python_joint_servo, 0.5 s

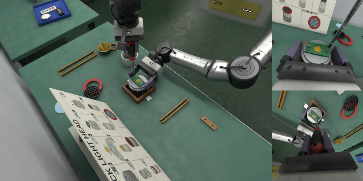R joints 105 42 -94 96 101 -94 -162, 546 -221 1071, 1 0 -100, 59 -81 1, 32. L joints 66 -7 -98 83 -9 -82 -85, 547 -197 889, 95 -17 -26, -18 -98 0, 87. Torso joints 281. Base. Camera 940 120 1537, -43 -37 -82, -57 82 -7
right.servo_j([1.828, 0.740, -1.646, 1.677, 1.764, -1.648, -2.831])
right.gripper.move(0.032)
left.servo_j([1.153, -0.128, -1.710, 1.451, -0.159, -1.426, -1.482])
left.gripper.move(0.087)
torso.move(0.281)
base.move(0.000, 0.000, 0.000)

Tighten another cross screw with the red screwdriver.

right.servo_j([1.828, 0.742, -1.682, 1.688, 1.761, -1.613, -2.533])
right.gripper.move(0.000)
left.servo_j([1.152, -0.128, -1.711, 1.452, -0.160, -1.427, -1.481])
left.gripper.move(0.077)
